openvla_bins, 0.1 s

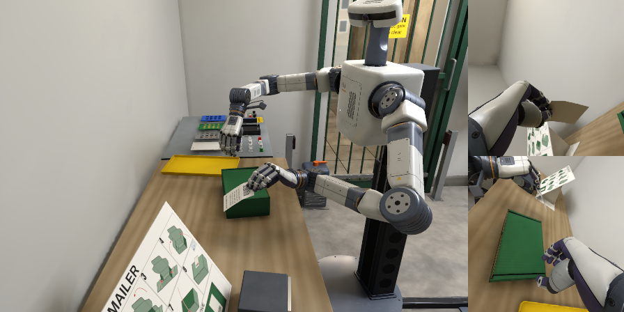R 6 -21 1287, 3 91 41, -37 39 -84, 34, tips 15 22 125, 21 71 126, 4 71 126, -13 72 122, -28 74 109. L 57 96 1000, -82 53 -23, 43 82 38, 0, tips 15 -43 124, 21 -54 125, 4 -53 125, -13 -48 122, -27 -51 110. Base. Camera 1528, -3 -91 -42

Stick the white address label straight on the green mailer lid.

128 128 128 128 128 128 90 128 128 128 128 128 128 128 128 128 128 128 128 128 128 128 129 120 145 128 125 127 0 128 128 128 128 128 128 128 128 128 128 128 128 128 128 128 128 128 128
